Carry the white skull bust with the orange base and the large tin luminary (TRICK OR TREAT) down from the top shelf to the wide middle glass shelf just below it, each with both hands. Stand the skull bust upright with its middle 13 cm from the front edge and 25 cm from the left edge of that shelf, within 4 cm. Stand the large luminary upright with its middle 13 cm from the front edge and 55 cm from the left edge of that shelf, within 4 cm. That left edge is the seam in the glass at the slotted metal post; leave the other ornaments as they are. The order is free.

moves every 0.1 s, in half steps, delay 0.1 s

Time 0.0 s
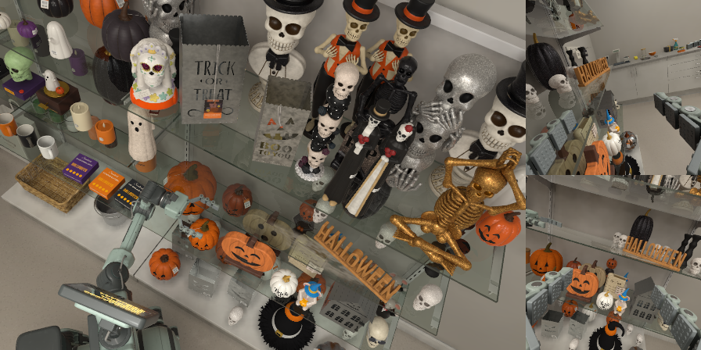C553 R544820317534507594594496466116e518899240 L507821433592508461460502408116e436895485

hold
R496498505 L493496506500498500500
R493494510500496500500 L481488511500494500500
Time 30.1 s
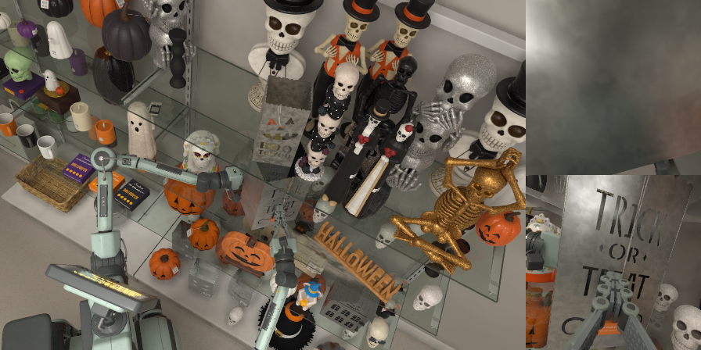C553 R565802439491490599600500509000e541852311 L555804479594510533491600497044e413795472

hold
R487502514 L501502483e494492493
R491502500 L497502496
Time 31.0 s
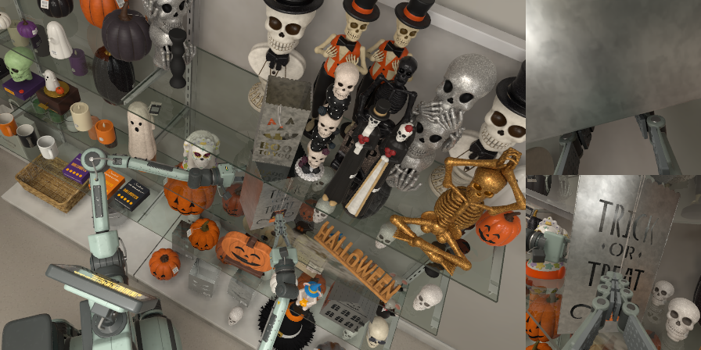C553 R564803427490489599600500510000e542855301 L544804479595510529490600498063e401799472

R488498430500500500540 L412500472499498502540e412506470
R488498430500500500540 L410498471500498500540e412504461
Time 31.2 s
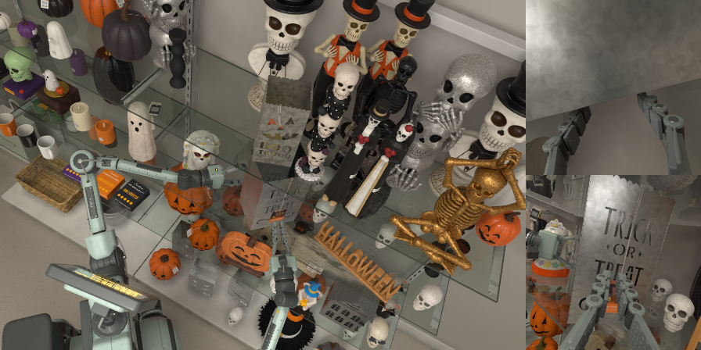C553 R563802419491489599600500509023e542856293 L534804476595510528490599498090e391801469

R489500435500498500540 L417496470e417496450
R491500440500498500540 L429492469499498502500e429488444
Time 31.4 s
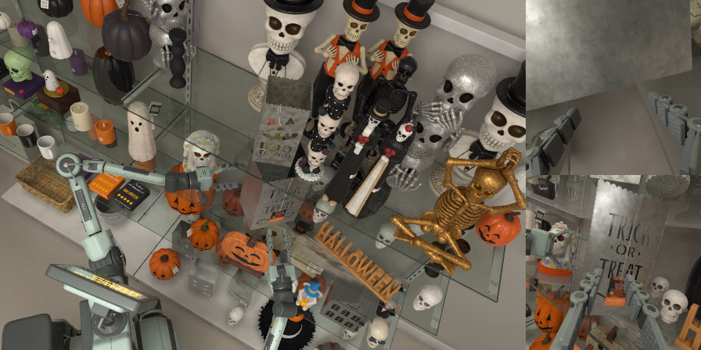C553 R562802412490489599600500510051e541858287 L524804472595509528491600498116e382801464

R494500451500498500540 L442492468501496503500e442484444
R494500462500498500540 L454490472e456482448
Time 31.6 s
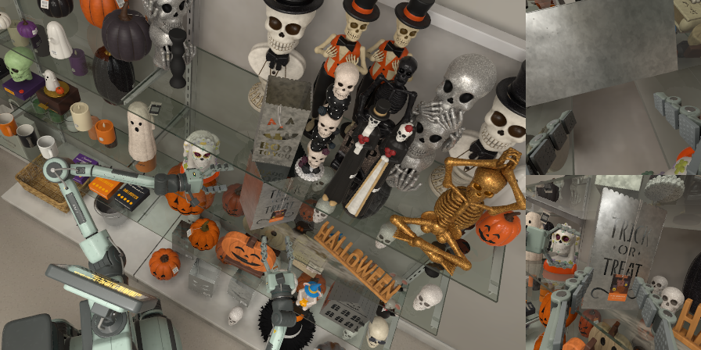C553 R561802407490489599600500510073e540858284 L519803469595510529491600498116e378801461

R494500471500500500536 L466492478499496502500
R498500477500500500500 L474492481
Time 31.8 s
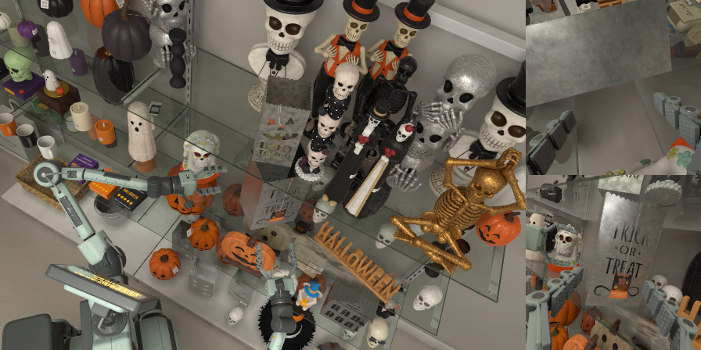C553 R560802403490489599600500510100e540859280 L514802466595510530490600498116e372800456

R499500484 L482494487
R500500491 L488496492e489504490
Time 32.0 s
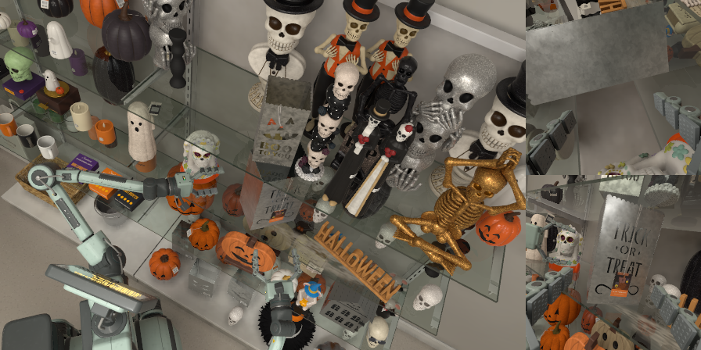C553 R560803401490489599600500510116e539860278 L512801464595510531490599498116e370798452

hold
R500500500 L498500499
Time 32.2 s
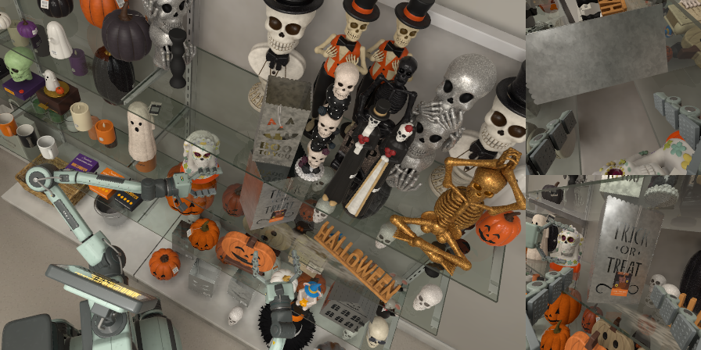C553 R560803400490489599599500510116e539860277 L511801464594510531490599498116e368799451

hold
hold
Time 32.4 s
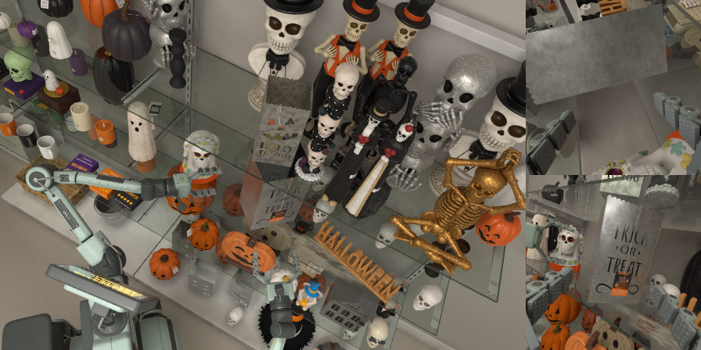C553 R560802400490489599599500510116e539860277 L511801464594510531490599498116e368799451

hold
R500500500
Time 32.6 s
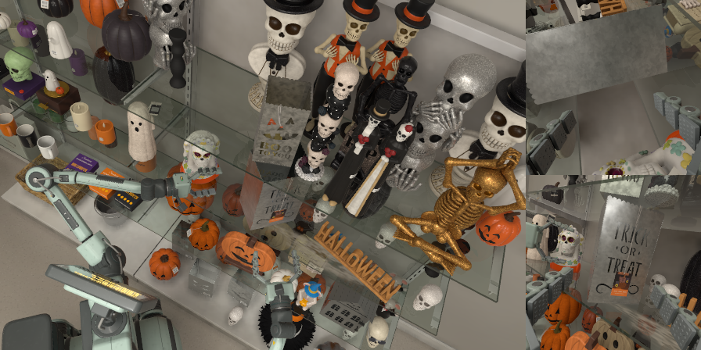C553 R560802400490489599599500510116e539860277 L511801464594510531490599498116e368799451

hold
hold
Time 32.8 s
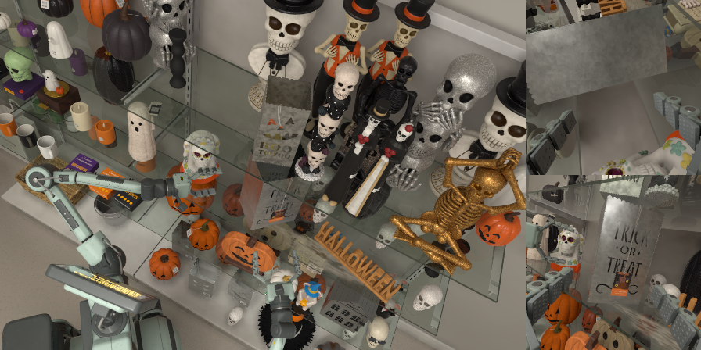C553 R560802400490489599599500510116e539860277 L511801464594510531490599498116e368799451

hold
hold
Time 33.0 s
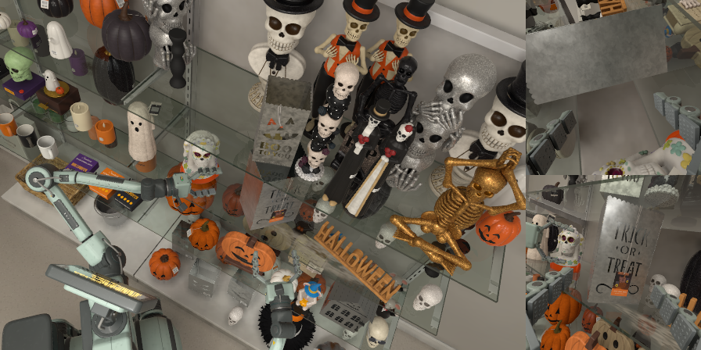C553 R560802400490489599599500510116e539860277 L511801464594510531490599498116e368799451

hold
hold
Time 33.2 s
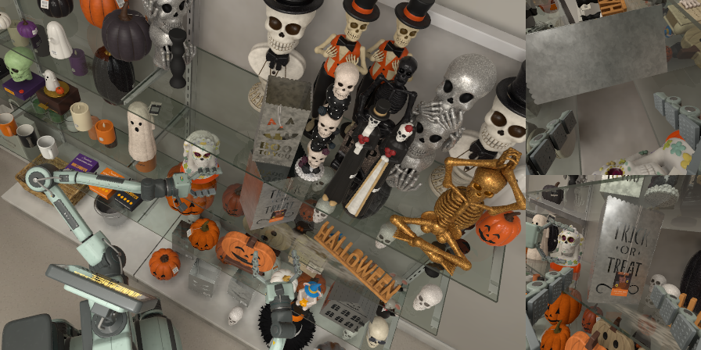C553 R560802400490489599599500510116e539860277 L511801464594510531490599498116e368799451

done
